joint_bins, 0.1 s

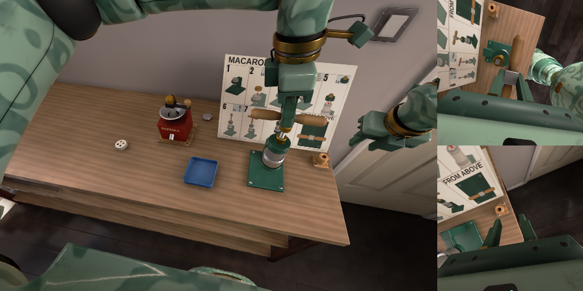R joints 99 62 -99 113 -136 89 37, 506 -313 1009, 34 -6 -94, -16 -99 1, 38. L joints 115 7 -92 89 -100 97 -37, 426 -69 1140, 1 -18 -98, -100 -1 -1, 25. Torso joints 352. Base. Camera 135 14 1382, 61 12 -78, 19 -98 0

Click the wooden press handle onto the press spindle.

128 128 128 128 128 128 128 87 127 126 127 123 128 128 124 27 128 128 128 128
